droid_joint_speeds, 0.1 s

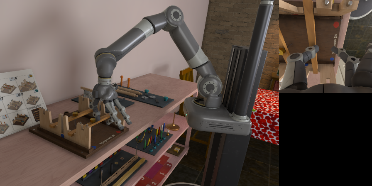R joints 9 34 40 101 -43 65 -129, 567 194 98, 0 0 -100, -88 47 0, 39, tips 0 -33 176, 30 125 157, 0 29 178, -30 125 157. Torso joints 719. Base. Camera 373 1137 543, 4 -95 -30, -99 -7 9

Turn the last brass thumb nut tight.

[-0.14, 0.20, -0.06, -0.35, -0.09, 0.16, -0.07, 0.76, 0.000, 0.000, 0.000, 0.000, 0.000, 0.000, 0.000, 0.000, 0.000, 0.000, 0.000, 0.000, 0.000, -0.001, 0.000, 0.01]
